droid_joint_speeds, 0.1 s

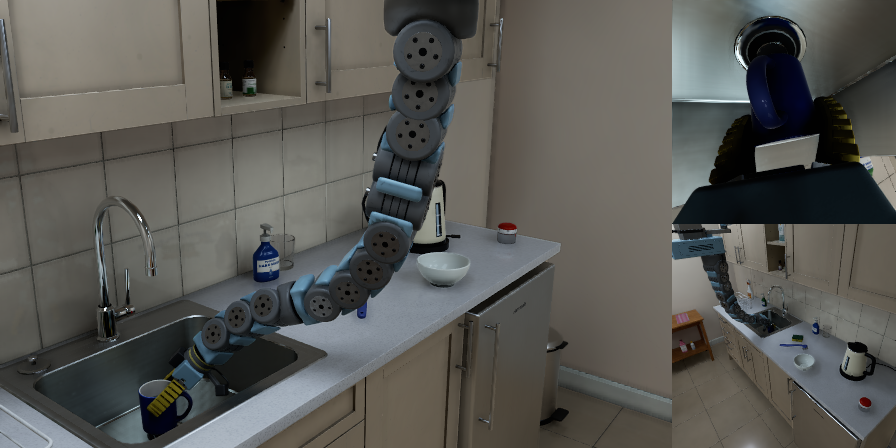R joints -24 4 4 14 37 -10 -39, 639 224 821, 55 43 -71, -61 79 0, 74. Torso joints 506. Base. Camera -531 1049 1636, 60 -75 -28, -78 -63 0

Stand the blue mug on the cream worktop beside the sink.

[0.17, -0.10, 0.04, 0.26, -0.47, -0.22, 0.68, 0.30, 0.000, 0.000, 0.000, 0.00]
